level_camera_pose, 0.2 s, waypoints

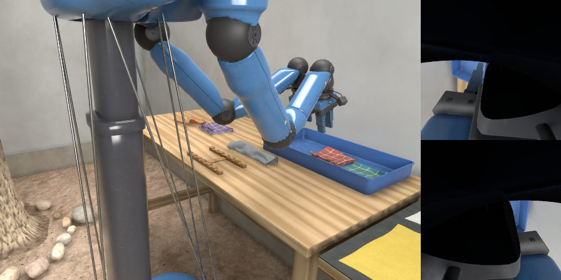R 438 323 1115, 25 95 18, 78 -31 55, 34. L 384 323 1197, 27 95 15, -78 31 -55, 34. Base. Camera 478, 0 32 95, 100 -1 0
R609581529525595518578469555034 L596581549527595515422531445034 B500500500

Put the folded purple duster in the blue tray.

B500535500
